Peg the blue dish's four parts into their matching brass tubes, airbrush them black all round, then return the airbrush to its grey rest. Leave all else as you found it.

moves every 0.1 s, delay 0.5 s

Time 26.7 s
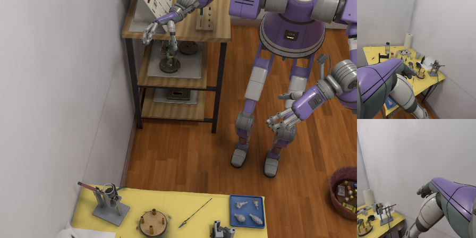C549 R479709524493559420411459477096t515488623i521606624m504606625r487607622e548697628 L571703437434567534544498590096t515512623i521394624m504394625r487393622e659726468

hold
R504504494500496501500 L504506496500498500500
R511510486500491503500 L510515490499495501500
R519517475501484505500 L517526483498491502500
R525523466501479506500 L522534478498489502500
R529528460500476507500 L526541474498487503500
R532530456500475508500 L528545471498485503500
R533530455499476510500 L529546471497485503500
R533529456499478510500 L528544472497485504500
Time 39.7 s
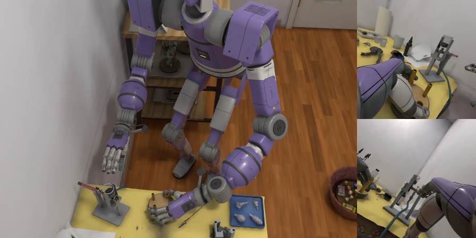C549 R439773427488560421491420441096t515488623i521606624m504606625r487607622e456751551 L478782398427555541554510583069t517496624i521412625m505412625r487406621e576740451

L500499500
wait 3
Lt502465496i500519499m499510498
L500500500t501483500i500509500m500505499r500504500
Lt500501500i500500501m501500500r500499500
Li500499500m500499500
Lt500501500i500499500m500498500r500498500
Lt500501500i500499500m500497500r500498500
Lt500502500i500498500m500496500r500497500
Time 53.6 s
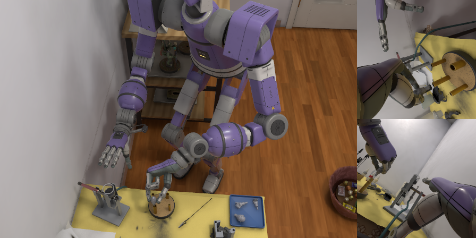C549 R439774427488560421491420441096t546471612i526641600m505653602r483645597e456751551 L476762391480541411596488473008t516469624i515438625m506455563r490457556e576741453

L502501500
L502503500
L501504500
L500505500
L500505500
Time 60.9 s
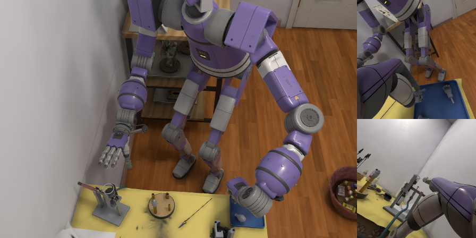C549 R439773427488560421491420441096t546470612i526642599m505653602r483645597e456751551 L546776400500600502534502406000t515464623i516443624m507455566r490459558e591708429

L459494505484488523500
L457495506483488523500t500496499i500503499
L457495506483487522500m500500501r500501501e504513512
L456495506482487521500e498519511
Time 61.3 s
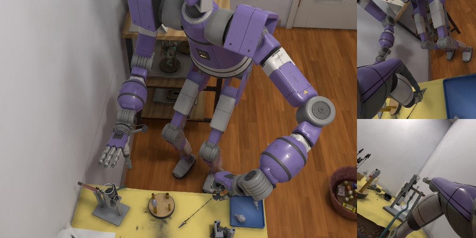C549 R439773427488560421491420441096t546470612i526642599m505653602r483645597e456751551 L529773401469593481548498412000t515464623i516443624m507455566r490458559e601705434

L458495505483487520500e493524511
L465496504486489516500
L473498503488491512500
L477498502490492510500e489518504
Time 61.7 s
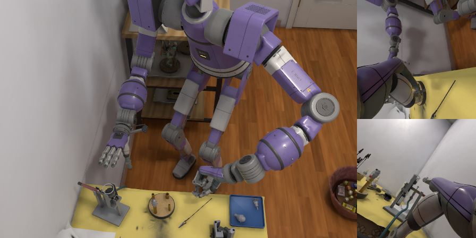C549 R439773427488560421491420441096t546470612i526642599m505653602r483645597e456751551 L511770402448573455563496422000t516464623i516444624m507456566r490458558e606707440

L475497505491493510500t500500501i500501500e486534520
L469496506489492512500t500499500e475559546
L465497503485487514500t500499500e462567560
L467501502485486513500t500497499i500502499
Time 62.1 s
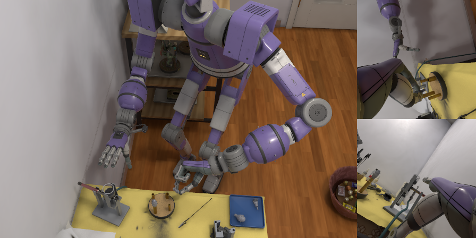C549 R439773427488560421491420441096t546470612i526642599m505653602r483645597e456751551 L495767403443547433576498435000t515463623i516444624m507456566r490459559e604715444

L472503502488489511500i501504499
L482508502492493507500i500502499m500500499e477514511
L491513501t500499500m499500500e489503497
L497511500t500498500
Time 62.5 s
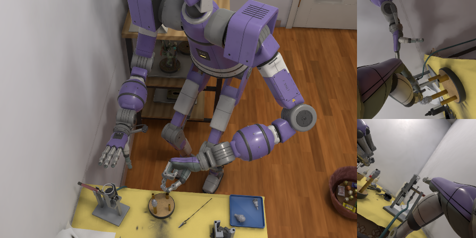C549 R439774427488560421491420441096t546470612i526642599m505653602r483645597e456751551 L484765404446528421583501444000t515464624i516443625m507456566r490459559e598729452

L499506500m500501501r500500501
Li500501500
hold
Li500502500m500500501
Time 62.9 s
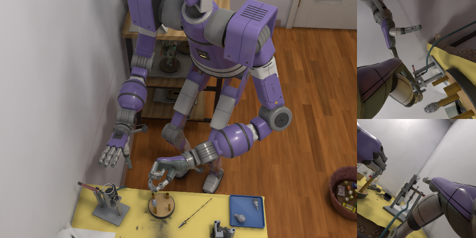C549 R439773427488560421491420441096t546470612i526642599m505653602r483645597e456751551 L474765404455509411589505455000t515464623i516444624m507456566r490459559e583744466

L501501501499500501500
L502503502498500503500i500503499
L502505503498500504500t500497499
L502505503498500504500
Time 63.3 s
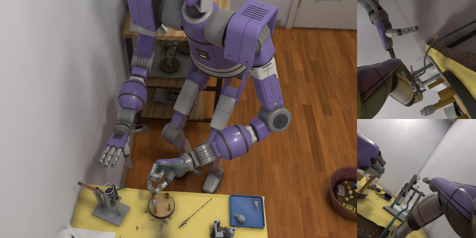C549 R439773427488560421491420441096t546470612i526642599m505653602r483645597e456751551 L474768404456508411590505456000t515464624i516444624m507456567r490459560e582744465

L501503502
Lt501497499
hold
hold
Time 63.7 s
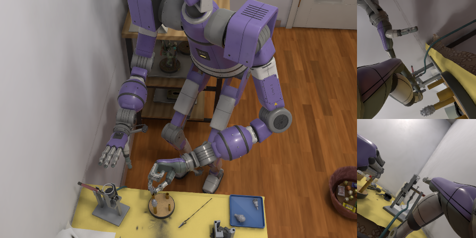C549 R439773427488560421491420441096t546470612i526642599m505653602r483645597e456751551 L474769404455505411589507456000t515463624i516444625m507456568r490459560e583744464

hold
L501500500
L501501500
L500502500
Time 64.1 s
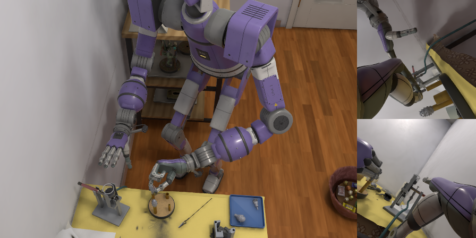C549 R439773427488560421491420441096t546470612i526642599m505653602r483645597e456751551 L475770405455503411589509456000t515463624i516444625m507456568r490459560e583743462

L500503500
L500504500
L500505500
L500505499
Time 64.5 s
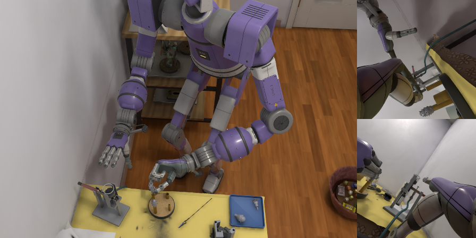C549 R439773427488560421491420441096t546470612i526642599m505653602r483645597e456751551 L475770405455503411589509456000t515463624i516444625m507456568r490459560e583743462

L500505500
L500505500
L500504500
L500503500
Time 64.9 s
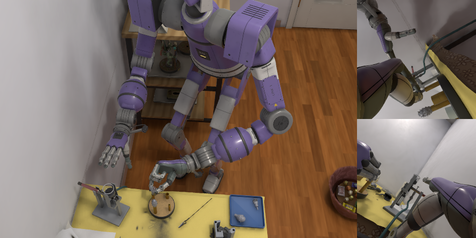C549 R439773427488560421491420441096t546470612i526642599m505653602r483645597e456751551 L475771405455503411589509456000t515463624i516444625m507456568r490459560e583743461

L500502500
hold
hold
Lt500499500i500502500
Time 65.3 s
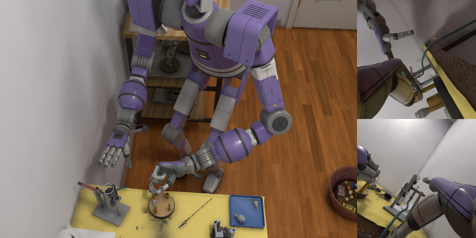C549 R439773427488560421491420441096t546470612i526642599m505653602r483645597e456751551 L475774405455503411589509456000t515463624i516444625m507456568r490459560e582743461

L501501501t500499500i500501500
Lt500501500i500499500
L502499502t500502500i500498500
L509493508502500500500t500503500i500497500
L518490512505499499500t500505500i499495500m500500501r500500501
L533492507513499498500t500509500i499492500m500500502r500501503
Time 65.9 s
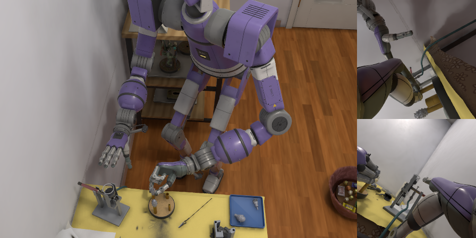C549 R439773427488560421491420441096t546470612i526642599m505653602r483645597e456751551 L475774405455503411589509456000t515463623i516444625m507456568r490459560e582743461

L546497498521498497500t500508501r500501504
L554499492526496496500i499494501m500500502r500501504
L554500490526495495500m500500502r500500503
L555500489526494495500t500501500r500500502e525488528
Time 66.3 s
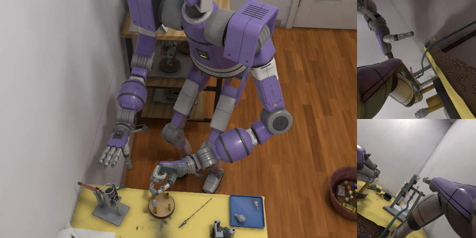C549 R439774427488560421491420441096t546470612i526642599m505653602r483645597e456751551 L476773406455504411589509456000t515464624i516442625m507456568r490459560e584743462

L556501489526493495500m499500502e520489525
L556502489527491495500m499500502e519487519
L556502488526490495500e519483508
L555502487525488495500m500500502
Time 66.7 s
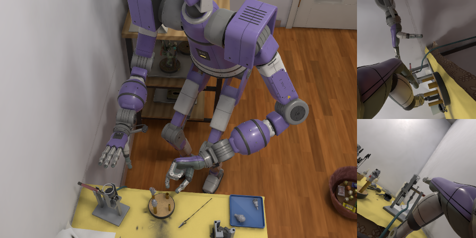C549 R439773427488560421491420441096t546470612i526642599m505653602r483645597e456751551 L494772407459529414591516462013t515473624i515434625m507456570r490460564e599737470

L555503487524487494500
L556503487524486494500
L556503487524485493500
L553503487522485493500
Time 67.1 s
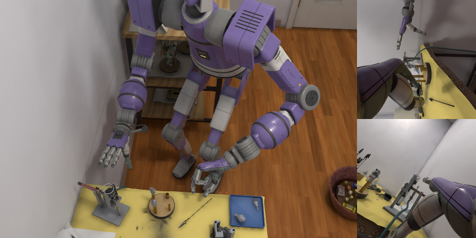C549 R439773427488560421491420441096t546470612i526642599m505653602r483645597e456751551 L517774404469562428595522478014t515473624i515432626m506456572r490460566e609731479

L548503488519485494500
L538503491514488495500
L527502494510491496500
L515501496
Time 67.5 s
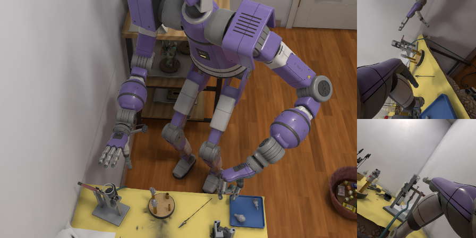C549 R439773427488560421491420441096t546470612i526642599m505653602r483645597e456751551 L537775400483583447598519499014t515473624i515432626m506457574r490460566e617722478

L505501499502499499500
hold
L499500500
Lt500498500i500504499
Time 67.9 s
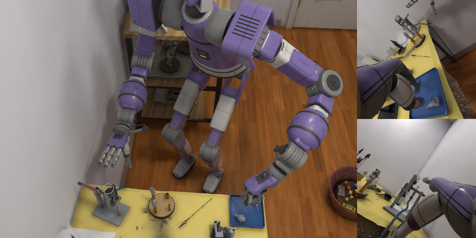C549 R439773427488560421491420441096t546470612i526642599m505653602r483645597e456751551 L560777397499597474597507525014t515473624i515432626m506456574r490460566e621714474

L499502502500505500500t501497500i501505499
L498505504500509500500t501493499i501509498m500500498r500500498
L498509505500511500500t501500500i500501500m500500501r500500501
L498512506500511500500t500497499i500503499m500500499r500500499
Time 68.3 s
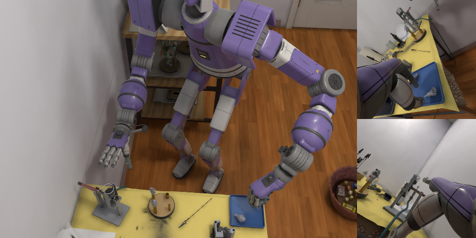C549 R439773427488560421491420441096t546470612i526642599m505653602r483645597e456751551 L564778396502598479596504529014t515473624i515432626m506456574r490460566e621712473

L499515505500508500500t499502501i499497501m500500501r500500501
L500516503
L500511502500501500500
hold
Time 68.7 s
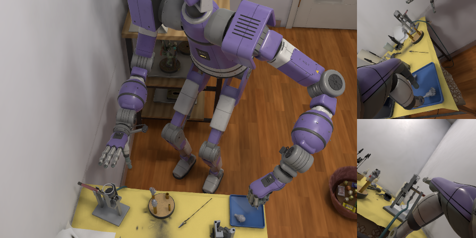C549 R439773427488560421491420441096t546470612i526642599m505653602r483645597e456751551 L564778397501598479597504523009t515471624i516437625m506456574r490460565e621712472

Lt501500500
L500502500
Lt501497500i500502500
Lt501495500i501505500
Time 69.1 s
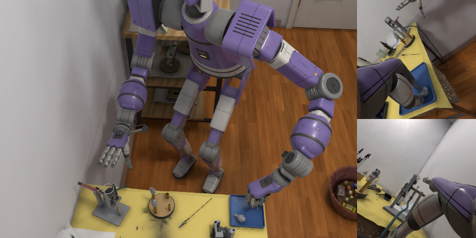C549 R439773427488560421491420441096t546470612i526642599m505653602r483645597e456751551 L563784399499598479599504512009t515470624i515437625m506457574r490460566e619715471

hold
Lt501494500i501505500
Lt501495500i500505500
Lt501495500i500505500
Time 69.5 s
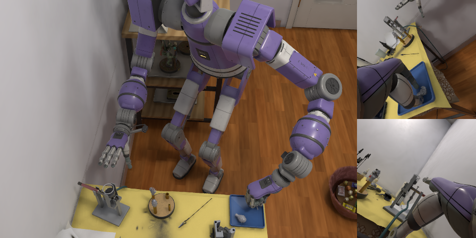C549 R439773427488560421491420441096t546470612i526642599m505653602r483645597e456751551 L563784399499598479599504512009t514470624i515436625m506457574r490460566e619715471

Lt501494500i500505500
Lt501496499i500503499
Lt501492497i501507497m500500498r500500498
Lm500500497r500500497
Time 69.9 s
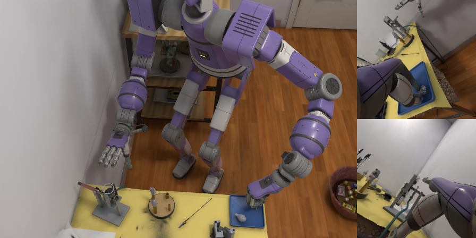C549 R439773427488560421491420441096t546470612i526642599m505653602r483645597e456751551 L563784399499598479599504512003t514466625i516441626m506457574r490460566e619715471

Lt502490497i502509497
Lm500500497r500500497
Lm500500497r500500497
hold
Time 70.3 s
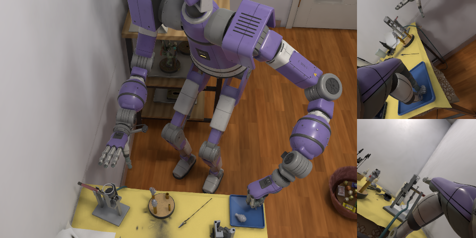C549 R439773427488560421491420441096t546470612i526642599m505653602r483645597e456751551 L563784399499598479599504512000t514464625i516444626m506457574r490460566e619715471

Lm500500497r500499498
hold
hold
L500496501
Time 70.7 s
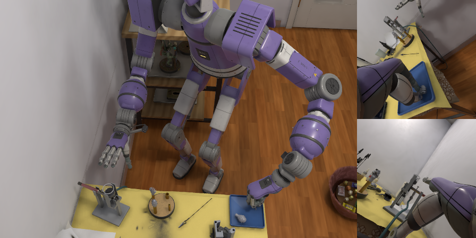C549 R439773427488560421491420441096t546470612i526642599m505653602r483645597e456751551 L563785399499598479599504512000t514463624i517444626m506456571r490460563e619715471

L500490500
L498481499501499501500r500500499
L494475499503497503500t501493498i500507498m500499499
L482474498507492508500t502494498i500506498
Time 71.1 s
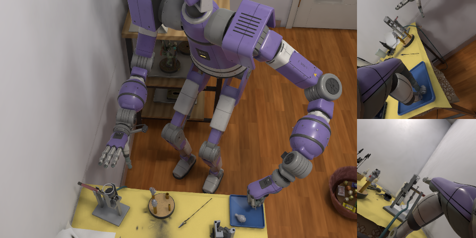C549 R439773427488560421491420441096t546470612i526642599m505653602r483645597e456751551 L563785399499598478599504512000t514463624i517444626m506456567r490459560e619715471

L471476495512487513500m500500501r500500501
L464477493515483517500
L462478494516483518500t501493498i501507498
L460480495517483519500t501492498i501508498
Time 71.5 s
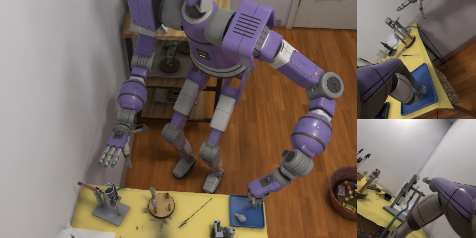C549 R439773427488560421491420441096t546470612i526642599m505653602r483645597e456751551 L563781398498598479599504512000t514463624i517444626m506456567r490459559e620713471

L460483495517484519500t501491498m500500499r500500499
L460487494518485520500i501509497m500500498
L461490494519486520500
L461493494520487520500
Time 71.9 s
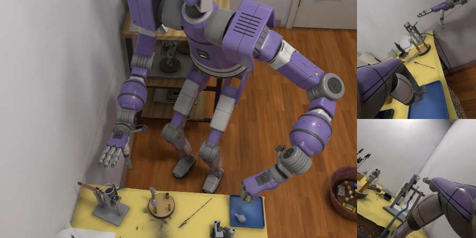C549 R439773427488560421491420441096t546470612i526642599m505653602r483645597e456751551 L554772398488599490595514526000t515463624i516444626m506456567r490459559e619713468

L461495495520488519500t501491497
L460498495521489519500
L461501495521490519500
L461504495521491519500
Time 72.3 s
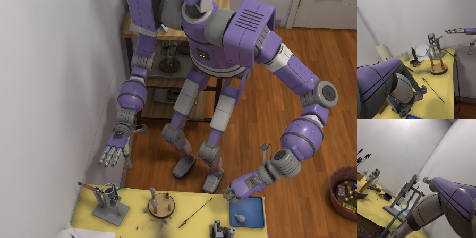C549 R439773427488560421491420441096t546470612i526642599m505653602r483645597e456751551 L535763396459591509578530555000t515463625i516444626m506456567r490459559e614719464

L460507496522492519500
L461509496522494518500
L463511496521495518500t501493498i501506498
L469513496518496515500m500500501
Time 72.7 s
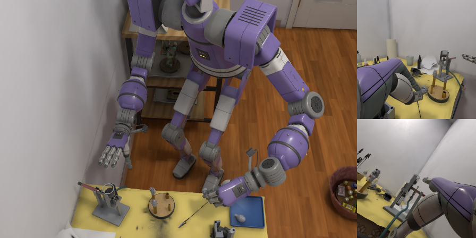C549 R439773427488560421491420441096t546470612i526642599m505653602r483645597e456751551 L517760394433570524558529576000t515463625i516445626m506456566r490459559e604729461

L476514498513497511500t500494498r500500501
L487515499507498506500
L494516500m500500501
L499511500501499500500
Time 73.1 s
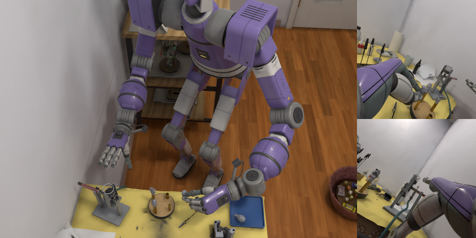C549 R439773427488560421491420441096t546470612i526642599m505653602r483645597e456751551 L503761392417545532544519588000t515463625i516445626m506456566r490459559e589739460

hold
L500501500
hold
hold
